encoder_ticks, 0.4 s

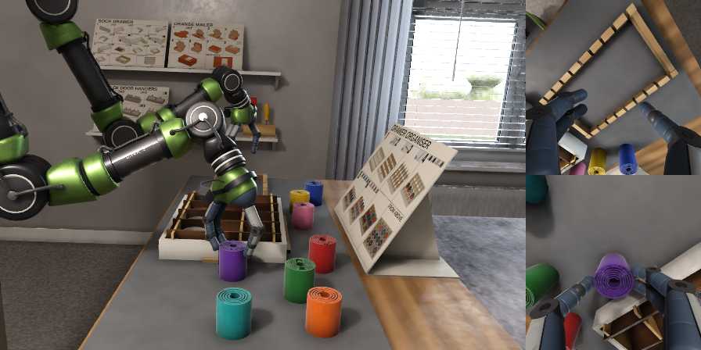R joints -12 11 105 -28 -86 -139, 566 -169 73, 0 0 -100, -83 56 0, 51, tips 0 -35 146, 12 33 147, -12 33 147. L joints 24 19 105 -12 -85 -164, 557 454 137, 0 0 -100, 73 68 0, 72, tips 0 45 146, 12 -44 147, -12 -44 147. Torso joints 602. Base. Camera 607 -985 415, 1 97 -24, 100 0 4
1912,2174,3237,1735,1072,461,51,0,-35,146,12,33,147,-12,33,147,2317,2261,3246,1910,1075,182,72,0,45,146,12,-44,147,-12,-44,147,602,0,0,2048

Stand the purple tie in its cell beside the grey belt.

1907,2189,3266,1733,1031,445,33,0,-17,141,12,20,144,-12,21,144,2317,2260,3246,1910,1076,182,73,0,45,146,12,-45,147,-12,-45,147,602,0,0,2048
